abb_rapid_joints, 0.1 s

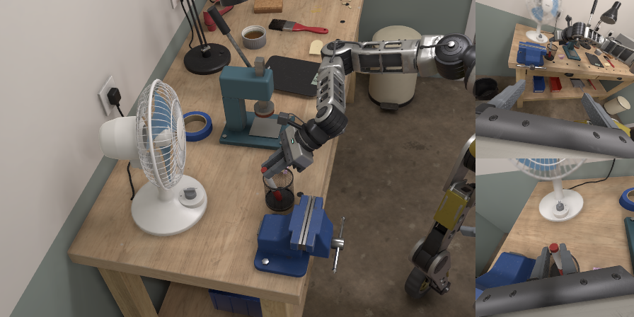R joints 63 64 -62 110 -148 85 -105, 542 -387 130, 64 -42 -64, -55 -84 0, 20. L joints 45 47 -24 127 -81 69 -7, 379 73 241, 19 -87 -45, -95 -27 13, 110. Torso joints 412. Camera 1112 341 1147, -38 -58 -72, -76 64 -11
T_ROB_R: MoveAbsJ [63.5,63.7,-61.9,110.3,-147.9,84.6,-104.6], vmax, fine, tool0;
T_ROB_R: g_MoveTo 20.4;
T_ROB_L: MoveAbsJ [45.1,47.5,-23.7,127.2,-80.7,68.7,-7.0], vmax, fine, tool0;
T_ROB_L: g_MoveTo 110.0;
Set_torso [412.4];

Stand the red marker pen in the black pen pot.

T_ROB_R: MoveAbsJ [63.2,63.7,-62.0,110.5,-148.2,84.4,-104.3], vmax, fine, tool0;
T_ROB_R: g_MoveTo 60.4;
T_ROB_L: MoveAbsJ [45.1,47.5,-23.6,127.3,-80.7,68.7,-7.0], vmax, fine, tool0;
